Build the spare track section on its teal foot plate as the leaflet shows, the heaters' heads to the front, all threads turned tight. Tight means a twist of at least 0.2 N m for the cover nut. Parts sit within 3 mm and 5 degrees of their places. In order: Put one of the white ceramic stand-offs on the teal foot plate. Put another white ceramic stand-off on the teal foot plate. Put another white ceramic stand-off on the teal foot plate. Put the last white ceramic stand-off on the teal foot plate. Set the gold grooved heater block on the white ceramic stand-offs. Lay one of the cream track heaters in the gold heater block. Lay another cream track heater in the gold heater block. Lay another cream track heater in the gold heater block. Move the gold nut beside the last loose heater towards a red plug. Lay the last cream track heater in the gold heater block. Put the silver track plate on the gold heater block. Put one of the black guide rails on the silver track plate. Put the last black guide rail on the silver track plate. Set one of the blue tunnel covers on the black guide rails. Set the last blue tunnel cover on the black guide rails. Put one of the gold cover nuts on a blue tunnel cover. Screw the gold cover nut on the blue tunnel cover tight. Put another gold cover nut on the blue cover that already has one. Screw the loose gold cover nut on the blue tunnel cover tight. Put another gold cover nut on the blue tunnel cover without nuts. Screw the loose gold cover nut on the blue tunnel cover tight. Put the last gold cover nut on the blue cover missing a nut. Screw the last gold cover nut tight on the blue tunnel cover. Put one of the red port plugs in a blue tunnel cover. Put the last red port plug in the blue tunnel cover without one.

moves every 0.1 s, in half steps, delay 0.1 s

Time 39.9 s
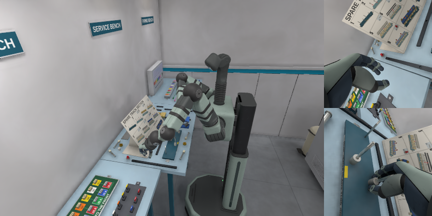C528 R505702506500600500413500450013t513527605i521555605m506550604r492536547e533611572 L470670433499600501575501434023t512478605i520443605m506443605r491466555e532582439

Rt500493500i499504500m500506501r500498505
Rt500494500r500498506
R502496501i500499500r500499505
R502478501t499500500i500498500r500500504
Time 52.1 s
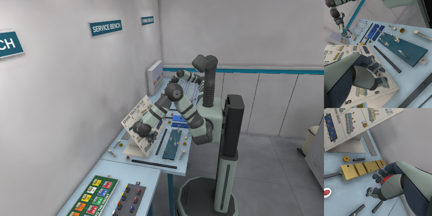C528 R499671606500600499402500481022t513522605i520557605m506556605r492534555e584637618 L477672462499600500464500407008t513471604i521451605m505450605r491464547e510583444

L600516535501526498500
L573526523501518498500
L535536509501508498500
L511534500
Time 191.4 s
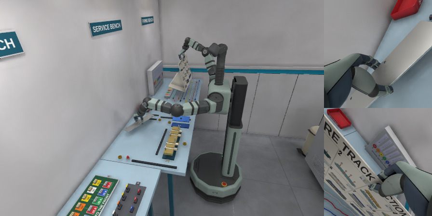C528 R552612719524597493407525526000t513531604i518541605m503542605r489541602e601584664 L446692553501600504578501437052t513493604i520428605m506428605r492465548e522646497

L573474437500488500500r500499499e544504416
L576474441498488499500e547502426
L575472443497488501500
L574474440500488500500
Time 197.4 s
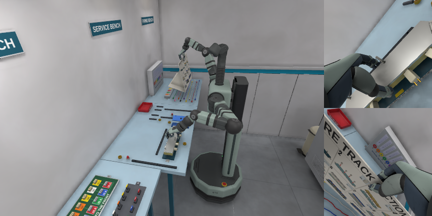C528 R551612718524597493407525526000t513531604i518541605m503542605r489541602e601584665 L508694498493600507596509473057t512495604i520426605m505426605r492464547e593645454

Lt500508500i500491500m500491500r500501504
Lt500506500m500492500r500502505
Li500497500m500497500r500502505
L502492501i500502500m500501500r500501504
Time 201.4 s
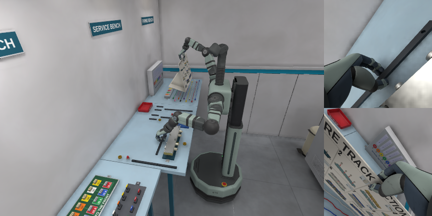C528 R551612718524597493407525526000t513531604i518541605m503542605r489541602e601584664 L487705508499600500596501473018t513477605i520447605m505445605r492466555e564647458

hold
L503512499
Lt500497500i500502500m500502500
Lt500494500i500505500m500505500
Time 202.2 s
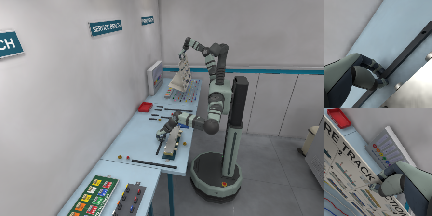C528 R552612719524597493407525526000t513531604i518541605m503542605r489541602e601584665 L488704508500600500596500473012t512475606i520450606m505450606r492466555e563647458

Lt502488496i499505498m500503498r500500499
Lt502480493i499509498m500506496r500500498
Lt503474490i498511497m500508495r500500497
Lt503476491
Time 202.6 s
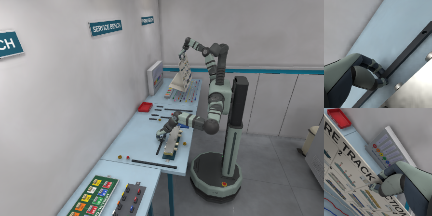C528 R552612719524597493407525526000t513531604i518541605m503542605r489541602e600584665 L488705508500600500596500473010t512474605i520452605m505452605r492466554e563647458

Lm499508496r500500498
Lr500500498
L503510497r500500498
L503504497
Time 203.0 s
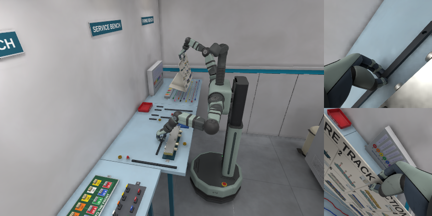C528 R552612719524597493407525526000t513531604i518541605m503542605r489541602e600584665 L487705508500600500596501473009t512473605i519452605m505452605r492466552e563647458

L501494496i499511496r500500498
L501484498
L503474499
L504478500m500509496r500499498
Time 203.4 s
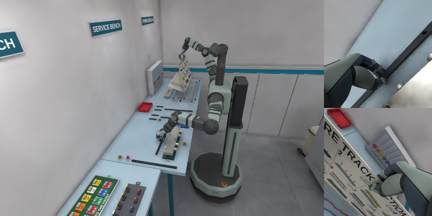C528 R551612718524597493407525526000t513531604i518541605m503542605r489541602e601584664 L487704508500600500596500473009t512473605i520452606m504451605r492466549e563647458

L504488501
hold
hold
Lm500510495r500499499
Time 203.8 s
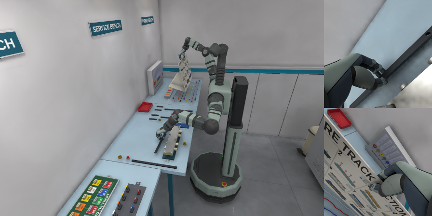C528 R552612718524597493407525526000t513531604i518541605m503542605r489541602e601584664 L488701508500600500596500473009t512473605i521452606m505451605r492465547e563647458

hold
L500492494
L498482482
L495482468501500503500
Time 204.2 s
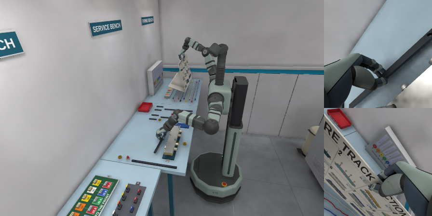C528 R551612718524597493407525526000t513531604i518541605m503542605r489541602e601584664 L487701507500600500596500473009t512473605i521452606m506451605r492464547e564647458

L490492452500500504500
L488500440500500504500
L487502438500500504500
L488504442t504478492i497512495r500499500
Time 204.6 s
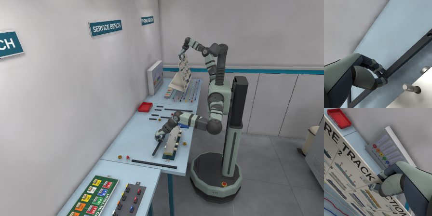C528 R551612718524597493407525526000t513531604i518541605m503542605r489541602e601584664 L484699496497600501596503473009t512473605i521452606m506451605r492464547e570646456

L489508449499500504500
L494512464
L499516480499500502500
L502516494t502488497i498506498m499505498
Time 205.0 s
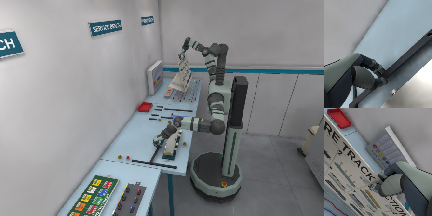C528 R551612718524597493407525526000t513531604i518541605m503542605r489541602e601584664 L482702486495600500596505473009t512473605i521452605m506451605r492463547e572646456

Lt500499500i500500501m500501500
Lt500501500i500499500m500499500
L502502501
Lt500500499i500499499m500499499
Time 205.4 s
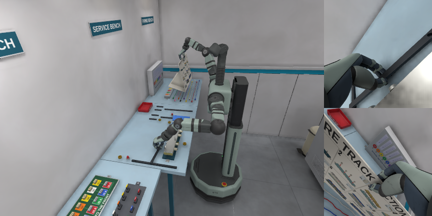C528 R552612718524597493407525526000t513531604i518541605m503542605r489541602e601584664 L482703486495600500596505473012t511475605i521451606m506450606r492463547e572646455

Lt501500500i500498500m500498500
Lt501504500i500494500m500495500
Lt501505499i500493500m500495500r500501504
Lt501503500r500503505
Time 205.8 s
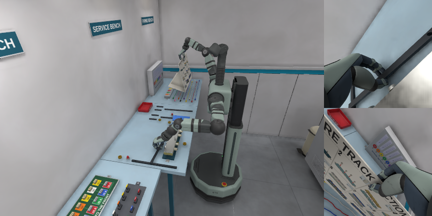C528 R551612718524597493407525526000t513531604i518541605m503542605r489541602e601584664 L482704486495600500596505473018t512477605i521447606m506446605r492463547e572646456

Lt501500500i499498500r500502505
L502500501499504497500t500499500r500501505
L504502501498510495500m499500500
L504504501498510495500
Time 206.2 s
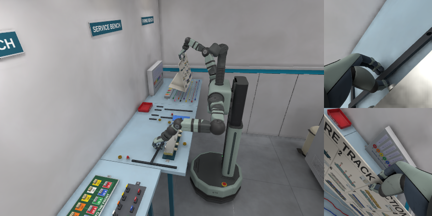C528 R551612718524597493407525526000t513531604i518541605m503542605r489541602e601584664 L482704486496600500596504472022t513478605i520444606m506444605r492466553e571646456

Lr500500501
L502500501t500499500r500500501
hold
hold
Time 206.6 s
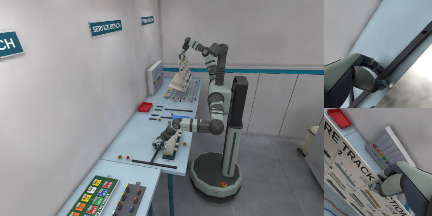C528 R551612718524597493407525526000t513531604i518541605m503542605r489541602e601584664 L482705486498600499595502468022t513478605i520444606m505444605r492466555e570646456

Lt500496500i500504500m500504500
Lt500494500i500506500m500505500
Li500506500m500505500
Lt500494500i500506500m500505500
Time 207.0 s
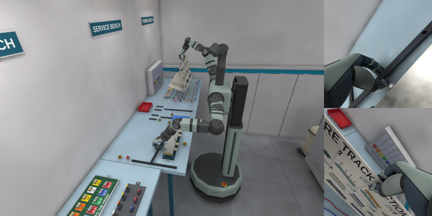C528 R551612718524597493407525526000t513531604i518541605m503542605r489541602e601584664 L482705486498600499595502468014t513475605i520448606m505448605r492466555e570646456

Lt500494500i500506500m500505500
Lt500496499i500502499m500501499
Lt501491497i499503498m500502498r500500499
Lt501487495i499505497m500504497r500500497
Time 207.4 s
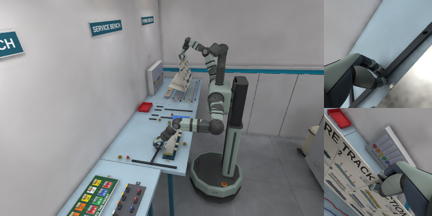C528 R551612718524597493407525526000t513531604i518541605m503542605r489541602e601584664 L482704486498600499595502468011t512474605i520450606m505450606r492466555e570646456

hold
Lt501487496i499507498m500506498r500500498
Lt501488496r500500498
Lr500500498
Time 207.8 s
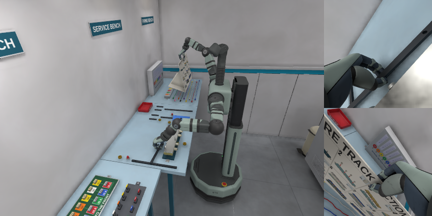C528 R551612718524597493407525526000t513531604i518541605m503542605r489541602e601584664 L482705486498600499595501468010t513472604i520450605m505450605r492466553e570646456

L502492501r500500498
L503478499
L500458500r500500498
L502440501
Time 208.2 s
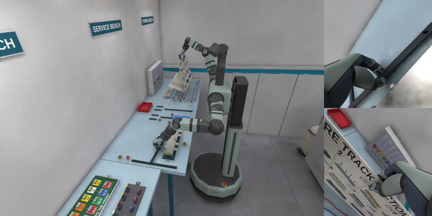C528 R551612718524597493407525526000t513531604i518541605m503542605r489541602e601584664 L482703486498600499595501468010t512472604i520451606m506450605r492466550e570646456

L502430501
L502428501t502488496r500499498
L502428501
L504430501
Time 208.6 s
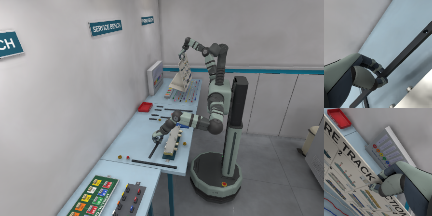C528 R551612718524597493407525526000t513531604i518541605m503542605r489541602e601584664 L482689486498600499595502467010t512472604i520451606m506450606r492466548e568646456

Rt502525488i497481489m500499499r501495498 L521440508
L547456518500498500500r500499499
L572476525502494501500
L588494529502492501500
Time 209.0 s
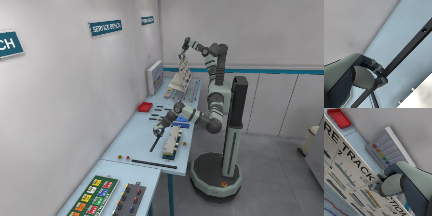C528 R551612718524597493407525526000t512531604i518541605m503542605r489541602e601584664 L486677488498600499595502468010t513472604i520451606m506450606r492465547e568645457

L592506533504492500500e569502487
L591512532504494500500e576492490
L576516526503494499500e571484492
L551524519e553486496
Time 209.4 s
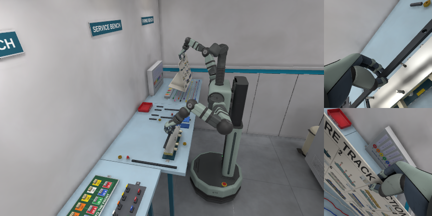C528 R552612718524597493407525526000t513531604i518541605m503543605r489541602e601584664 L506678494497600501596503474010t513472604i520451606m506450606r492464546e584645454

L528522511
L511510504
L502500501502500501500
hold
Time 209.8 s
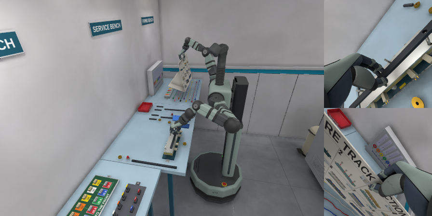C528 R551612718524597493407525526000t513531604i518541605m503543605r489541602e600584665 L513683497498600501597502475010t513472604i520451606m506450605r492464546e591643454

Rr501494497
L504498500497500503500
L504498500493498508500
L504498500493498508500
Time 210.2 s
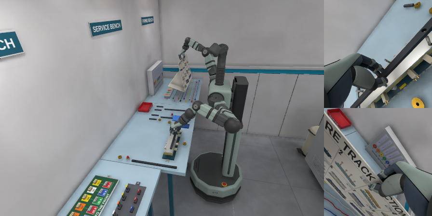C528 R551612718524597493407525526000t513531604i518541605m503542605r489540602e601584664 L513683497497600501597503475010t513472604i520451606m506450605r492464546e592643454

Rr502493497 L504496500
hold
hold
hold
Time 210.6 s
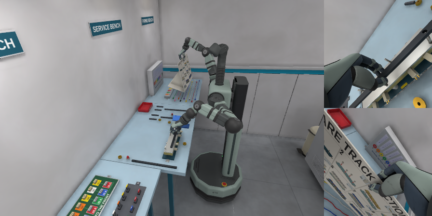C528 R551612718524597493407525526000t513531604i518541605m503542605r489539602e601584664 L513683497494600498597506476010t513472604i520451606m506450605r492464546e593643454

L503504499
L502508501
L502510501
L502508501
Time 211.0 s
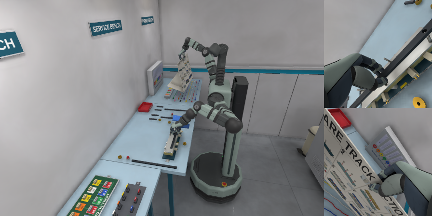C528 R551612718524597493407525526000t513531604i518541605m503542605r489539602e601584664 L513684497493600498597506476010t513472604i520451606m506450605r492464546e593643454

L503504499
hold
hold
hold
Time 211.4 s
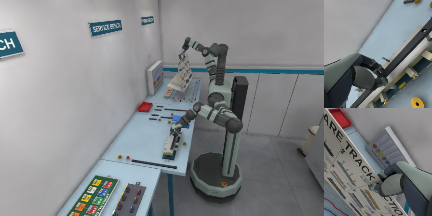C528 R551612718524597493407525526000t513531604i518541605m503542605r489539602e601584664 L513685497494600498597506476010t513472604i520451606m506450605r492464546e594643454

L502512501
L504526501
L504528501501502503500
L503520499m499507497
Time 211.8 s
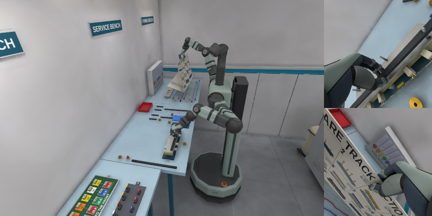C528 R551612718524597493407525526000t513531604i518541605m503542605r489539602e601584664 L513689497493600498597506476010t513472604i520451606m506450605r492464546e595644454

L503510499500500500500
hold
hold
hold
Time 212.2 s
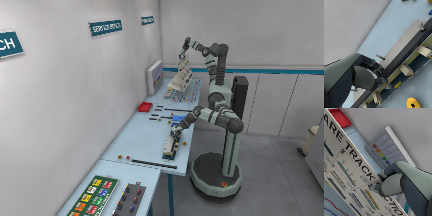C528 R552612718524597493407525526000t513531604i518541605m503542605r489539602e601584665 L513691497492600499597507476009t513473604i520451605m505450605r492464546e596644454

L504506500t501491498i499504499m500504498
Lt500497499i500501499m500501499
Lt500500499i500499500m500499500
Lt500501500
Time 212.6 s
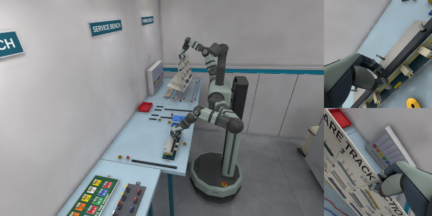C528 R552612718524597493407525526000t513531604i518541605m503542605r489539602e600584665 L513691497492600499597507476011t513474605i520451605m505450605r492464546e596644454

Rt501525488i497480489r502493496 Li500499500m500499500
Li500498500m500499500
Lt500502500i500496501m500496500
Lt500506500i500491501m500492500r500501503
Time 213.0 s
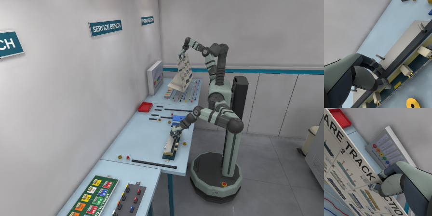C528 R552612718524597493407525526000t513531604i518541605m503542605r489539602e600584665 L513691497492600499597507476013t513475605i520450605m505449605r492464546e596644454

Lt500504500i500490501r500501504
Lt500501500i500489501m500497500r500500505
L501500498i500491501r500501505
L501484498i500492501m500501500r500501504
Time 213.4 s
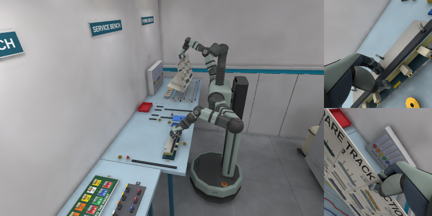C528 R552612718524597493407525526000t513531604i518541605m503542605r489538602e600584665 L513691497492600499597507476024t512479605i520443605m505442605r492465551e596644454

L503464499r500501503
L502452501i500503500
L502454501i500505500r500500501
Rm500500501 L503472499
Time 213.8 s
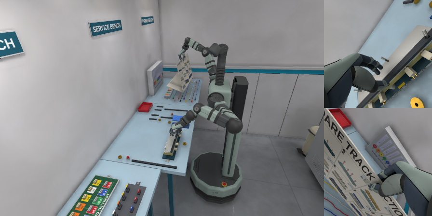C528 R551612718524597493407525526000t513531604i518541605m503542605r489538602e600584664 L513685497493600499597506475025t513478605i520438606m505443605r492466555e594644454

L503490499
Rt498525488m501493496r502495498
hold
Rt499525488m500495496 L501498503
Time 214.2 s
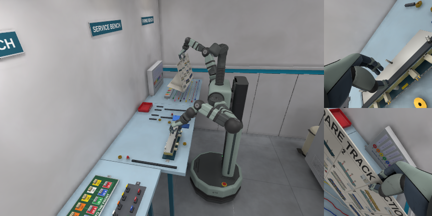C528 R551612718524597493407525526000t513531604i518541605m504541605r489538602e601584665 L513681497493600498597506475023t513478605i520442606m505443605r492466555e592644454

L493486508500506500500
L482474515501514498500
Rm501497499r501496497 L460470532501526496500
L441472548501538496500
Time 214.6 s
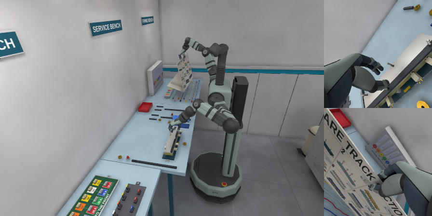C528 R552612718524597493407525526000t512531604i518541605m503541604r490539602e601584665 L511678499494600499595506471023t513478605i520442606m505443605r492466555e588643453

L433472554500544494500
Rm500496498r500497498 L435472553500544494500
L449476545501536496500
L467482532501524498500
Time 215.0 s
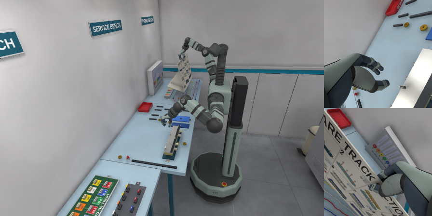C528 R551612718524597493407525526000t512531604i518541605m504541605r490539602e601584664 L496672511499600501580502440023t513478605i520442606m505443605r492466555e561644459

L485490516500512500500
Rm500497498r501495497
hold
L503498497500500500500
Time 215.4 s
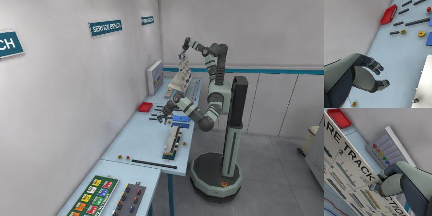C528 R551612718524597493407525526000t512531604i518541605m503541605r490540602e601584664 L492670514499600501575502434023t513478605i520442606m505443605r492466555e557644461

hold
hold
L502500501
B498506500
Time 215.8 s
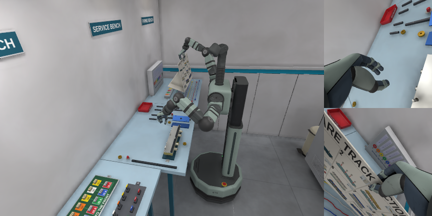C528 R551612718524597493407525526000t512531604i518541605m503541604r490539602e601584664 L492670514499600501575501434023t513478605i520442606m505443605r492466555e557644461

B495517500
B491529500
Rt501526488r501496498 B488539500
B486548500
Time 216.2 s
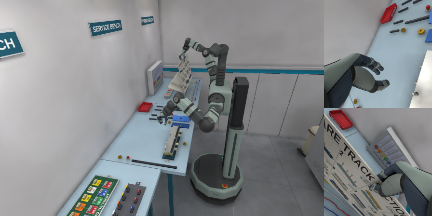C528 R552613711524597492407525526000t512531604i518541605m503541604r490539601e601584652 L493670506499600501575501434023t513478605i520442606m505443605r492466555e557644449

B484554500
B483558500
B482559500
B482559500
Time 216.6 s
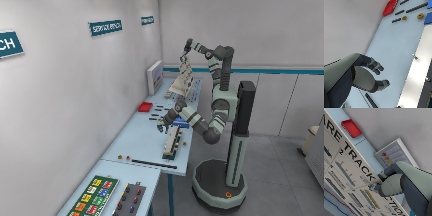C528 R552612684524597493407525526000t512531604i518541605m503541604r490540602e602584627 L493670480499600501575501434023t513478605i520442606m505443605r492466555e558644423

B483556501
Rm500498499 B485550501
B487542500
B490533500
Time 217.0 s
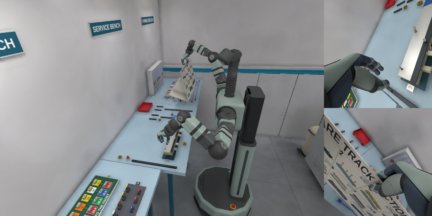C528 R553612660524597493407525526000t512531604i518541605m503541604r490540602e602584608 L494670457499600502575502434023t513478605i520442606m505443605r492466555e558644404

B493522500
B497511500
hold
hold
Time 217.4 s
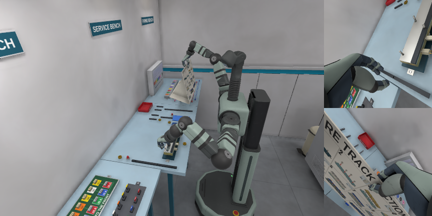C528 R553612650524597493407525526000t512531604i518541605m503542605r490540602e602584597 L494670446499600501575502434023t513478605i520442606m505443605r492466555e558644393

hold
hold
hold
hold
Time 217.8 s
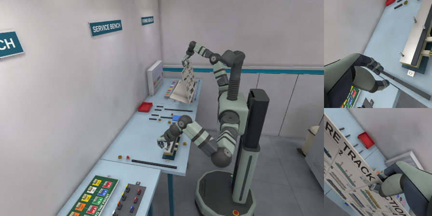C528 R553612651524597493407525526000t512531604i518541605m503542605r490540602e602584597 L494670447499600501575501434023t513478605i520442606m505443605r492466555e558644394

hold
hold
hold
L497490501500508500500t500499500i500502500
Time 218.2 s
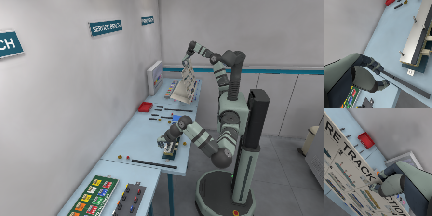C528 R553612650524597493407525526000t512531604i518541605m503542605r490540602e602584597 L494670446499600501575501434023t513478605i520442606m505443605r492466555e558644393

L491484501500518500500t500498500m500501500
L481506506500536500500i500502500e482482513
L469538508500554500500t500497499i500502499e471482519
Rt502526487m501498500 L462556509500562500500t500499500i500501500m500502500e458484527
